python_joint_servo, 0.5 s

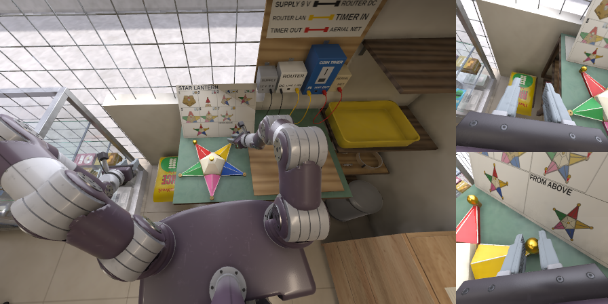R joints 6 53 63 45 120 37 22, 569 -125 54, 60 45 -66, 61 -79 1, 25. L joints 43 37 27 124 -44 -57 173, 418 345 200, 78 -7 -62, -9 -100 0, 40. Torso joints 806. Base. Camera 9 -9 886, 50 -8 -86, -16 -99 0
right.servo_j([0.102, 0.917, 1.104, 0.785, 2.103, 0.640, 0.376])
right.gripper.move(0.025)
left.servo_j([0.754, 0.650, 0.473, 2.160, -0.773, -0.998, 3.018])
left.gripper.move(0.040)
torso.move(0.806)
base.move(0.000, 0.000, 0.000)

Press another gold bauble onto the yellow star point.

right.servo_j([0.095, 0.946, 1.096, 0.764, 2.113, 0.639, 0.373])
right.gripper.move(0.018)
left.servo_j([0.754, 0.650, 0.473, 2.160, -0.774, -0.998, 3.019])
